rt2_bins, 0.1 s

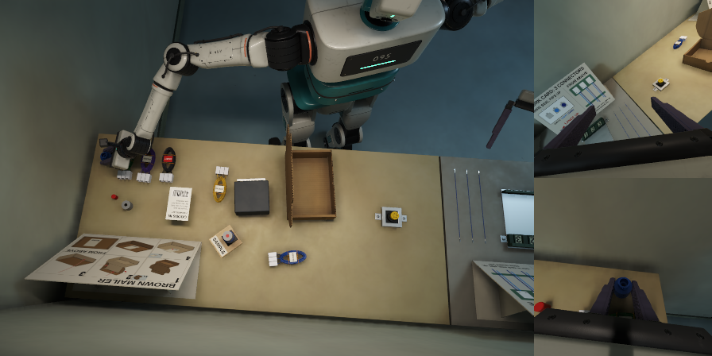R 51 -898 24, -24 -67 -70, -94 35 -1, 37. L 461 342 319, 65 -42 -64, -69 -68 -26, 128. Base. Camera 601 -433 1256, -25 7 -96, 25 97 1

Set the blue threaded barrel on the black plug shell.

0 134 132 139 129 128 131 201 128 128 128 128 128 128 0 128 128 128
